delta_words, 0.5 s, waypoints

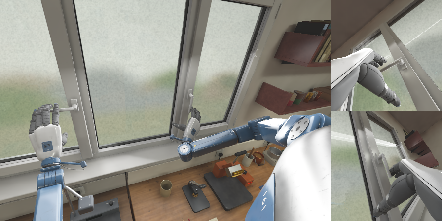R 174 585 900, -28 14 95, 69 -67 29, 136, tips 21 -16 175, 25 152 175, 5 149 178, -18 150 173, -40 147 146. L -465 484 618, -35 8 93, 10 99 -5, 136, tips 21 16 175, 30 -149 177, 6 -149 178, -18 -150 173, -40 -147 146. Camera 1984, 5 52 85, 100 -9 0

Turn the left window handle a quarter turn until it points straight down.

R left 13 near 5 tipnear 1 ccw 1 tipright 1 close 4t500500500i506480506m500500500r500500500l500500500 L left 4 down 2 away 2 tipaway 1 ccw 1t500500500i500500500m500500500r500500500l500500500
